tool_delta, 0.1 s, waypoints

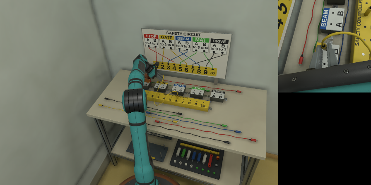R 32 1043 1324, 64 77 -4, -5 0 -100, 13. Base. Camera 1150, -9 66 75, 99 14 0

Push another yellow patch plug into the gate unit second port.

R497500504500499500487 B501499500
